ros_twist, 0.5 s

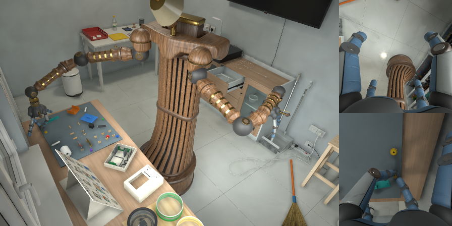R 730 -685 45, 4 2 -100, 47 -88 0, 15, tips 0 -17 179, 146 0 158, 0 17 179, -146 0 158. L -152 713 211, 0 0 -100, 66 75 0, 195, tips 0 110 179, 110 0 179, 0 -110 179, -110 0 179. Base. Camera 1322 836 1279, -66 -42 -62, -58 82 6

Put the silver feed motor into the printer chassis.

right_twist: {linear: {x: 0.000, y: 0.001, z: -0.001}, angular: {x: 0.00, y: 0.00, z: 0.00}}
right_gripper: {position: 0.000}
right_thumb: {thumb_x: 0.000, thumb_y: 0.013, thumb_z: 0.000}
right_index: {index_x: 0.000, index_y: 0.000, index_z: 0.000}
right_middle: {middle_x: 0.000, middle_y: -0.013, middle_z: -0.001}
right_ring: {ring_x: 0.000, ring_y: 0.000, ring_z: 0.000}
left_twist: {linear: {x: 0.000, y: 0.000, z: 0.000}, angular: {x: 0.00, y: 0.00, z: 0.00}}
left_gripper: {position: 0.195}
left_thumb: {thumb_x: 0.000, thumb_y: 0.000, thumb_z: 0.000}
left_index: {index_x: 0.000, index_y: 0.000, index_z: 0.000}
left_middle: {middle_x: 0.000, middle_y: 0.000, middle_z: 0.000}
left_ring: {ring_x: 0.000, ring_y: 0.000, ring_z: 0.000}
cmd_vel: {linear: {x: 0.000, y: 0.000}, angular: {z: 0.000}}
